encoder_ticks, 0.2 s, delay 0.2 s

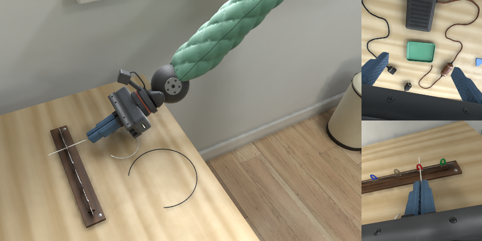R joints -24 100 -6 102 136 11 141, 764 -707 815, 91 8 -40, 9 -100 0, 1. L joints 99 16 -86 82 97 -97 66, 836 -85 1030, 0 0 -100, 0 -100 0, 110. Torso joints 546. Camera 816 -197 1416, -31 -60 -74, -91 40 7
1778,3190,1977,3208,3595,2168,3652,1,3170,2233,1069,2979,3152,943,2803,110,546

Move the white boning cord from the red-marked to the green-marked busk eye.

1958,3191,1790,3240,3562,2174,3676,0,3170,2232,1069,2978,3152,942,2803,110,545
